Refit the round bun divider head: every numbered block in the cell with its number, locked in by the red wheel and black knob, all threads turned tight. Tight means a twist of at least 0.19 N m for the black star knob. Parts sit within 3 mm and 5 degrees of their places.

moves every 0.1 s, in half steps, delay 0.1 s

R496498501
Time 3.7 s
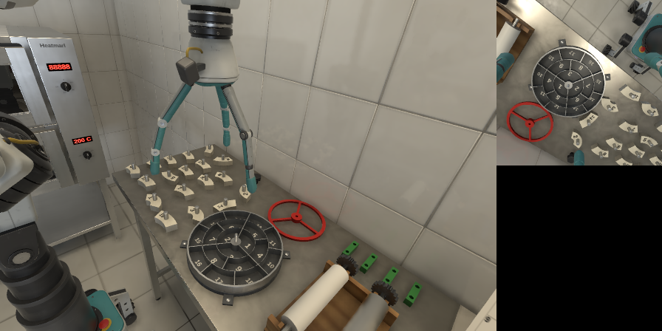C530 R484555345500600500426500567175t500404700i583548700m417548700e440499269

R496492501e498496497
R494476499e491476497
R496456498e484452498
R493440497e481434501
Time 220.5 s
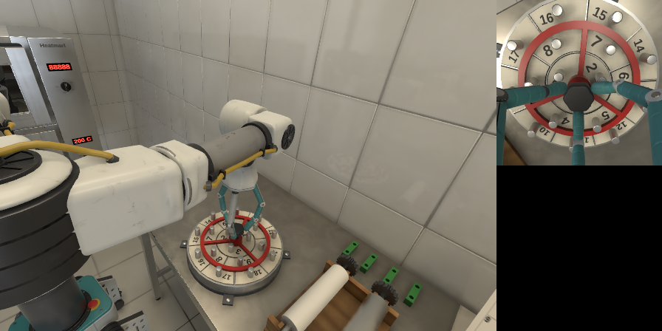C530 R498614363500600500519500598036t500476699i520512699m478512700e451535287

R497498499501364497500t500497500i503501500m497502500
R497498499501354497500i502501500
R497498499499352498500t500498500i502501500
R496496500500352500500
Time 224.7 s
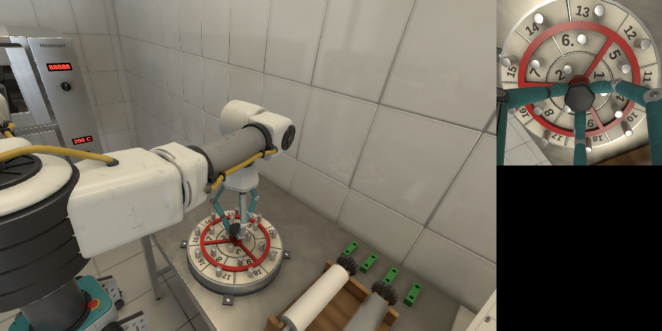C530 R498614363500600500592501462031t500479699i520510699m481512699e451536287

R497496499500646500500
R497496499502648499500t500514496i480493493m517486493
R497496499502648499500t500513497i482494494m516487494
R497496499500648500500
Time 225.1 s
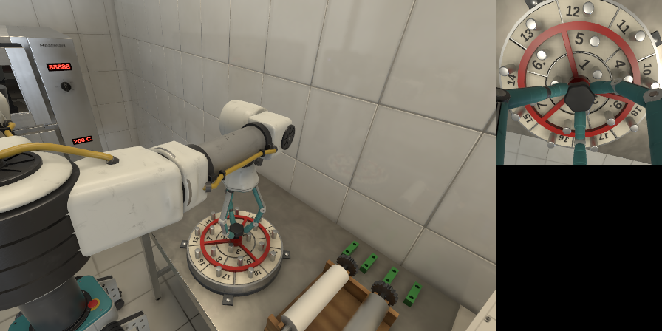C530 R498614363500600500535500407031t500479699i519510699m481512699e451535287

R496496500500646500500e502506499
R496498500500646500500
R496496500500646500500
R496496500500648500500
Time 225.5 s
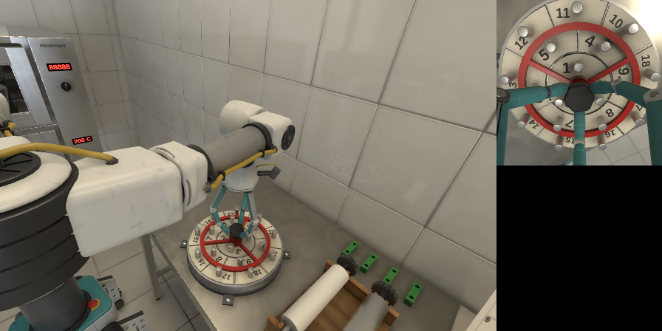C530 R498614363500600500456500410031t500478699i519511699m481512699e451535287

R496496500500648500500
R496496500500648500500
R496496500500648500500
R496496500500646500500t500513496i482495494m517487493
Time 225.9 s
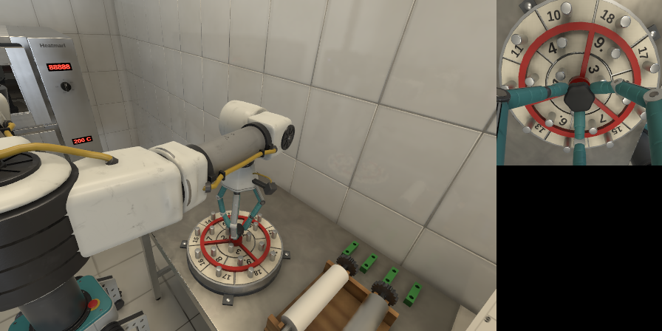C530 R498614363500600500404500472031t500478699i519510699m481512699e451535287

R496496500500646500500e501506497
R496496500500646500500
R497496502502648499500
R497496502502648499500
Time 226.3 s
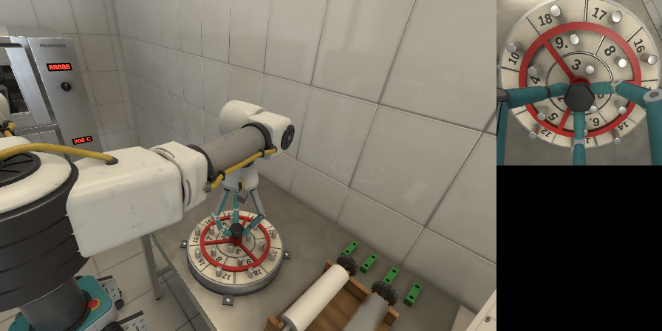C530 R498614363500600500414500551031t500479699i519511699m480512699e451535287

R497496502502648499500
R498496501501646502500t500515495i480493493m520485492
R498496501501634502500t500517495i477492492m522484491
R498496501501614502500t500519494i475490491m524482490
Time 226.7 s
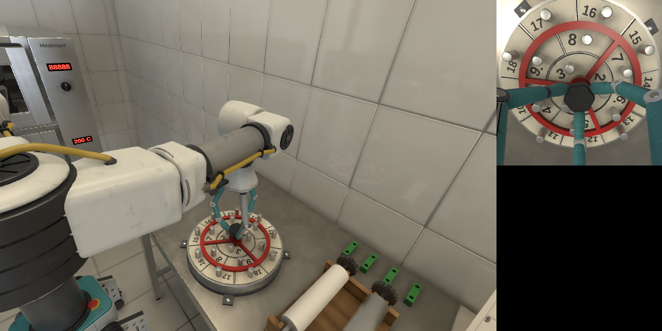C530 R498614363501600500479500598031t500479699i519511699m480511699e451535287

R498496501500582500500
R498496501500548500500
hold
hold
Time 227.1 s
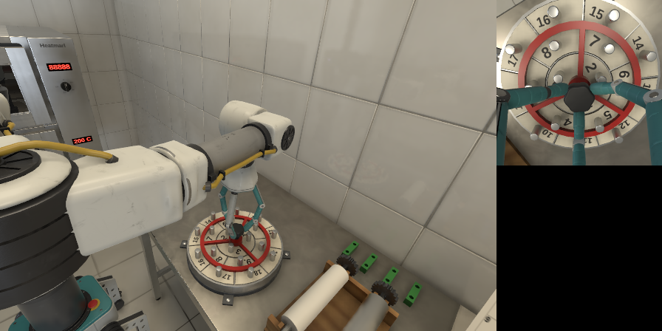C530 R498614363500600500531500595031t500479699i518511699m480511699e451535287

hold
hold
R498496501502496499500t500514496i481493494m519487493
R498496501502490499500t500505499i494498498m507496498
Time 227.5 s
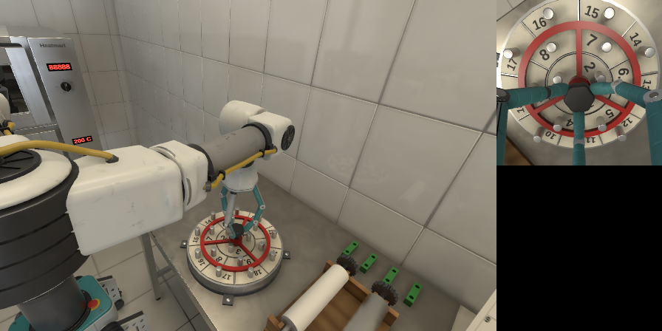C530 R498614363500600500534500594031t500479699i518511699m480511699e451535287

R497496499500474500500t500499500i501500500m499500500
R497496499499454498500t500499500i501501500m499501500
R498496501499420498500t500499500i501501500m499501500e501508497
R497498499499388498500t500498500i502501500m499502500
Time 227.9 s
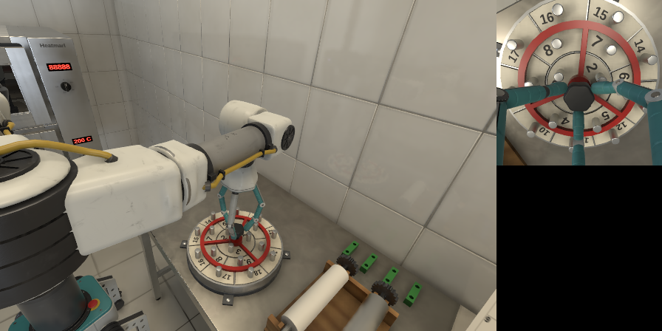C530 R498614363500600500518500598035t500476699i520513699m478512700e451535287

R497498499500366500500t500496500i504502500m496502500
R497498499500356500500t500496500m497502500
R497498499500352500500i503501500
R497496499499352498500
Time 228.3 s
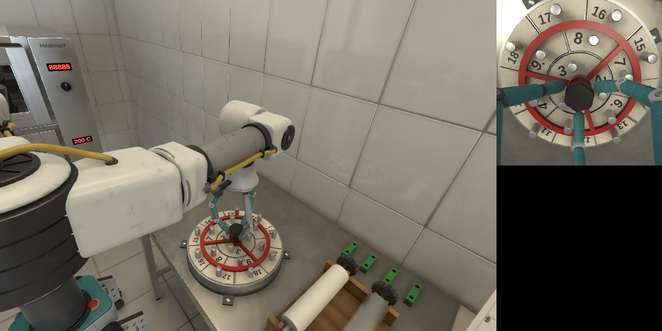C530 R498614363500600500448500585044t500472699i524515699m475514700e451535287

R497496499499352498500
R496496500499352498500
R496498500500352500500e503506501
R496498500500352500500
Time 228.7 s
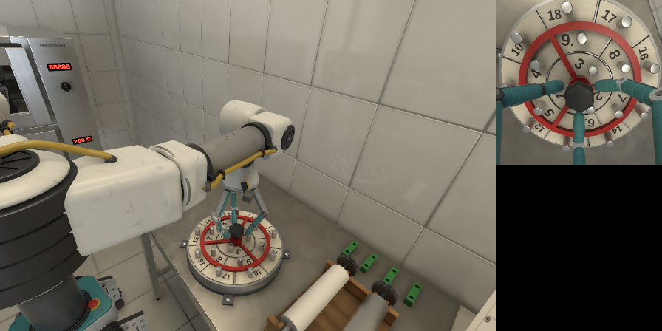C530 R498614363500600500402500519045t500471699i525515699m475514700e451535287

R497498499500352500500
R497498499499352498500
R497498499499352498500
R496496500499352498500
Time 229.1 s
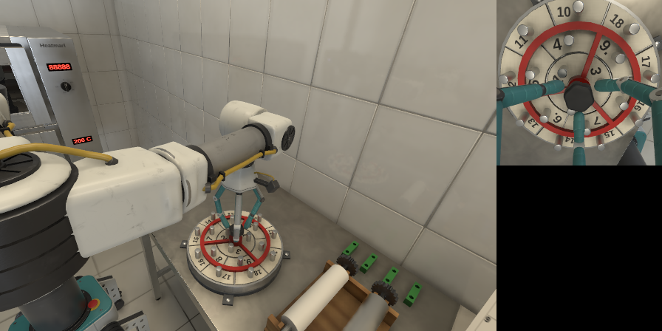C530 R498614363500600500419500441045t500471699i525515699m475514700e451535287

R497496499500352500500
R498496501500352500500e501506497
R497498499500352500500
R497498502500352500500
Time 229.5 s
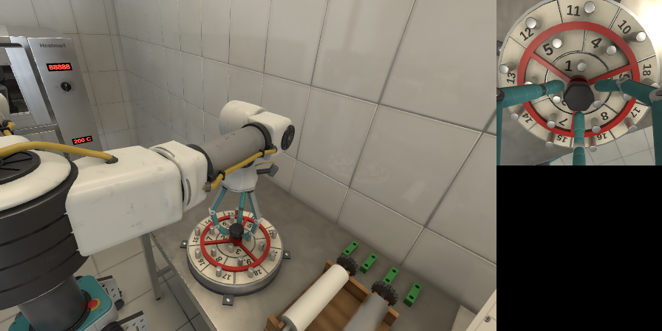C530 R498614363500600500489500401045t500471699i525515699m475514700e451535287

R496498500500352500500
R496496500500352500500
R497496499500352500500
R497496499500352500500
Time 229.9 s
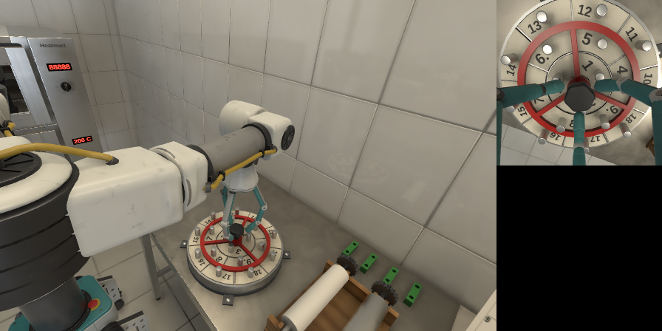C530 R498614363500600500566500425045t500471699i525515699m475514700e451535287

R497496499500352500500
R498498501500354500500e501506497
R497498499500374500500
R497498499500400500500
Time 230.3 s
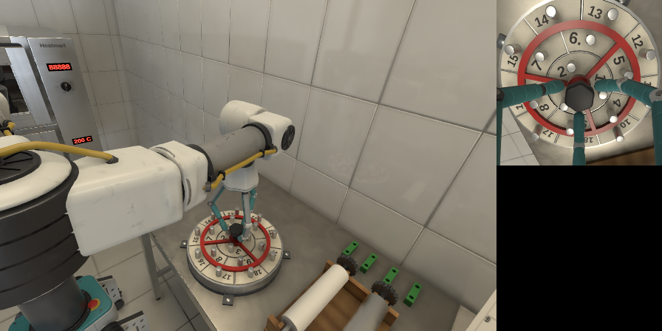C530 R498614363500600500600500497045t500471699i525515699m475514700e451535287

R497496499500438500500
hold
R497496502502488499500
hold
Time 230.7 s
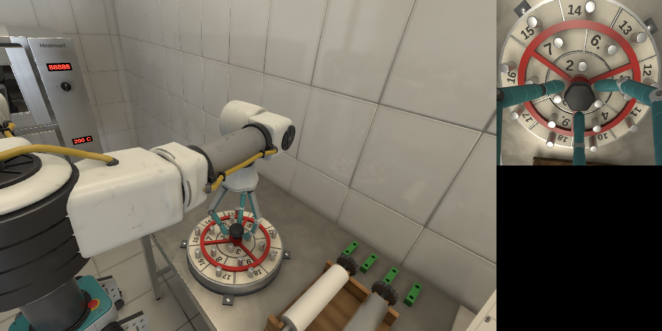C530 R498614363500600500595500532045t500471699i525515699m475514700e451536287

hold
hold
R497498499500502500500t500504500i496498500m505497500
R497498499499504498500
R497498499499510498500t500504500i496498500m505497500
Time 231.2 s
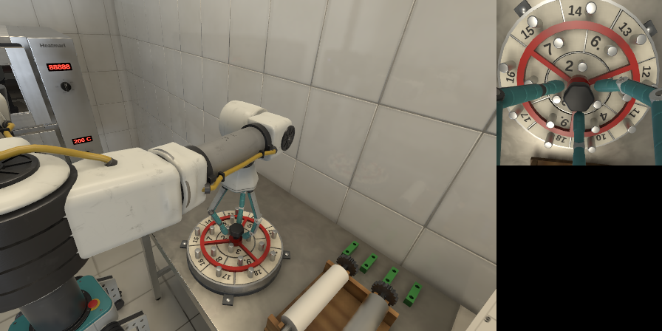C530 R498614363500600501595500532042t500473699i524514699m476513700e451535287

R496496500500516500500t500504500i496497500m505497500
R496496500500534500500t500505500i496497500m501500499
R496496500500556500500t500501500i499499500m503498499
R497498499500588500500t500507498i490495497m512492496
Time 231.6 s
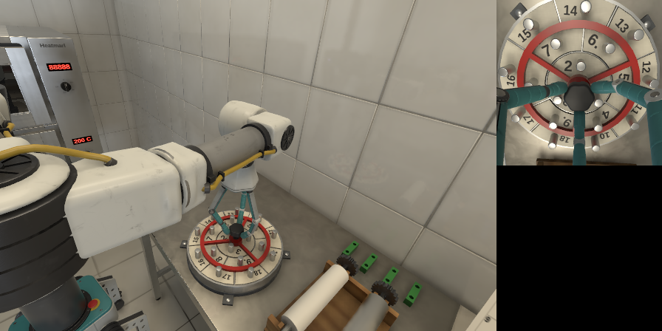C530 R498614363500600500597500524034t500477700i520511700m480512700e451535287

R497498499500616500500t500513495i482492493m519487493
R497498499500634500500i481492494
R496496500500642500500
R496496500500644500500t500512497i482493494m517488494
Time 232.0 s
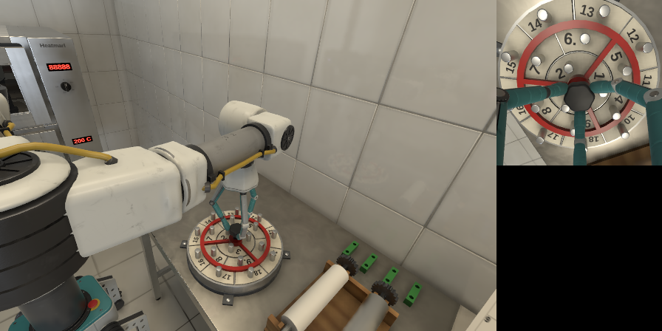C530 R498614363500600500595500468031t500478698i520510699m482512699e451535287

R496496500501646502500i482494494e501506497
R497496499502646499500
R497496499502646499500
R497496499500646500500
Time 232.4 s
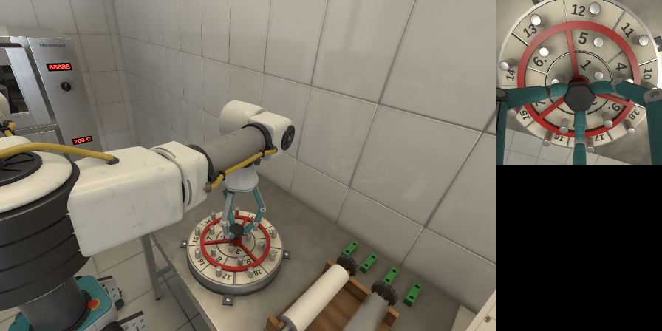C530 R498614363500600500542500409031t500478699i520510699m481512699e451535287

R496496500500646500500
R496496500500646500500
R496496500500646500500
R497496499502646499500i481495494m517487494
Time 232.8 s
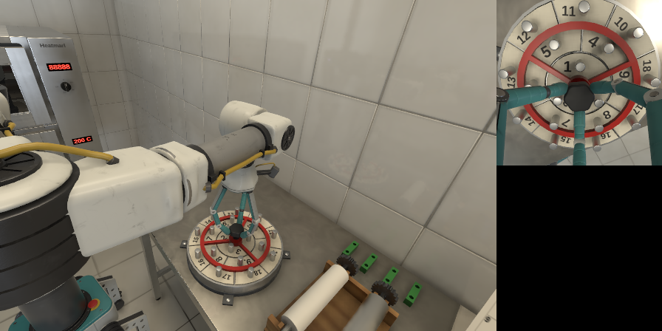C530 R498614363500600500463500407031t500478699i519510699m481511699e451535287

R497496499502646499500e498502497
R497496499500646500500
R496496500500646500500
R496496500500646500500
